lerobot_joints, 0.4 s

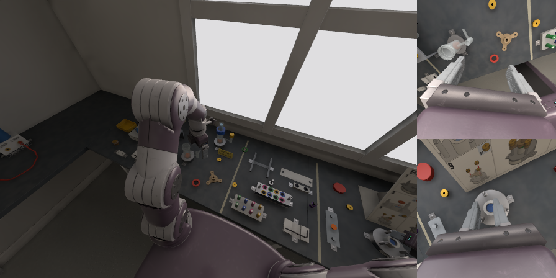R joints 59 54 11 76 54 26 89, 420 -636 87, 49 -13 -86, -26 -97 0, 30. L joints 12 11 16 111 0 42 135, 392 257 222, -1 0 -100, -54 -84 0, 94. Torso joints 780. Base. Camera 14 30 794, 60 28 -75, 42 -91 0
{"right_j1.pos": 59.1, "right_j2.pos": 54.4, "right_j3.pos": 11.0, "right_j4.pos": 75.7, "right_j5.pos": 53.9, "right_j6.pos": 25.8, "right_j7.pos": 89.3, "right_grip.pos": 32, "left_j1.pos": 11.9, "left_j2.pos": 10.9, "left_j3.pos": 16.3, "left_j4.pos": 111.1, "left_j5.pos": -0.2, "left_j6.pos": 42.1, "left_j7.pos": 135.2, "left_grip.pos": 100, "t1.pos": 780.1, "forward.pos": 0.0, "left.pos": 0.0, "turn_left.pos": 0.0}

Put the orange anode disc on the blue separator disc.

{"right_j1.pos": 55.5, "right_j2.pos": 36.8, "right_j3.pos": 22.3, "right_j4.pos": 90.2, "right_j5.pos": 68.0, "right_j6.pos": 23.6, "right_j7.pos": 70.9, "right_grip.pos": 51, "left_j1.pos": 11.9, "left_j2.pos": 10.9, "left_j3.pos": 16.3, "left_j4.pos": 111.0, "left_j5.pos": -0.2, "left_j6.pos": 42.1, "left_j7.pos": 135.3, "left_grip.pos": 100, "t1.pos": 780.1, "forward.pos": 0.0, "left.pos": -0.2, "turn_left.pos": 0.0}
